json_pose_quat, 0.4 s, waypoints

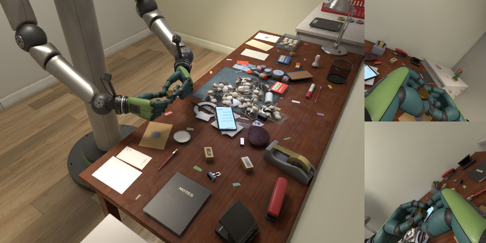R 561 59 122, 7 100 -6, 99 -7 8, 12, tips 15 29 124, 15 66 125, 7 45 63, -10 43 56, -22 42 51. L 563 56 136, 16 -95 -26, -99 -15 -9, 8, tips 17 -30 123, 16 -61 124, 6 -45 69, -9 -40 62, -21 -39 56. Camera 1168 -361 648, -59 47 -65, 62 79 0
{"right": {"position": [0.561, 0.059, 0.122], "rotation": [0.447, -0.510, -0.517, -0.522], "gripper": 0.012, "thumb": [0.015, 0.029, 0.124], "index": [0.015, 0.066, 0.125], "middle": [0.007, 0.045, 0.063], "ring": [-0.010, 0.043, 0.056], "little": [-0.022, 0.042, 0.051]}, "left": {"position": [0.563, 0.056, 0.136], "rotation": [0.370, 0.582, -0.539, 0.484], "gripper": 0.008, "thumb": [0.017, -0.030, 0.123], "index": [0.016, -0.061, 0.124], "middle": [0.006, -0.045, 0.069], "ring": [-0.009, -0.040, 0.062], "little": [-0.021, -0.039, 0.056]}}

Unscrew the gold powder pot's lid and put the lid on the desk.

{"right": {"position": [0.561, 0.058, 0.123], "gripper": 0.000, "thumb": [0.018, 0.053, 0.116], "index": [0.019, 0.042, 0.116], "little": [-0.021, 0.041, 0.051]}, "left": {"position": [0.564, 0.056, 0.134], "rotation": [0.379, 0.590, -0.533, 0.474], "index": [0.016, -0.060, 0.123], "middle": [0.006, -0.045, 0.068], "little": [-0.021, -0.040, 0.055]}}
